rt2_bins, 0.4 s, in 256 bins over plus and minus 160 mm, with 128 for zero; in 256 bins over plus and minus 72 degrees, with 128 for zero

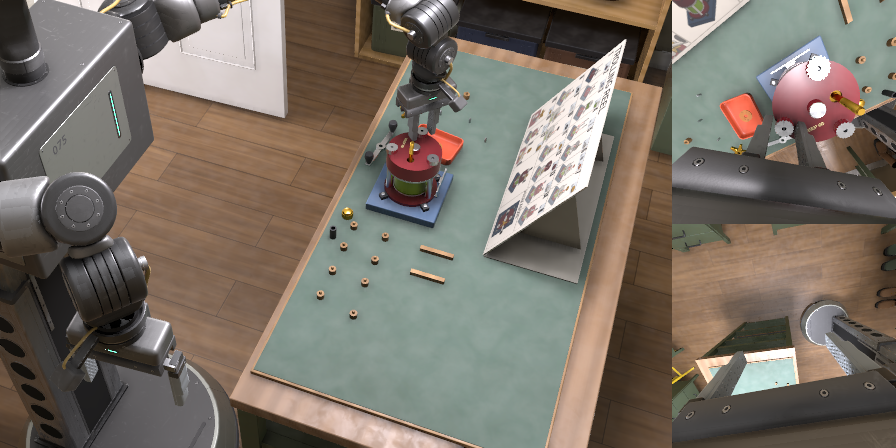R 440 -371 458, 0 0 -100, -99 -10 0, 110. L 551 505 160, 0 0 -100, -67 -74 0, 32. Base. Camera 868 -813 1418, -23 61 -76, 93 37 2

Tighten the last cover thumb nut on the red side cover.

0 128 128 128 128 128 128 0 128 128 128 128 128 217 181 128 128 128
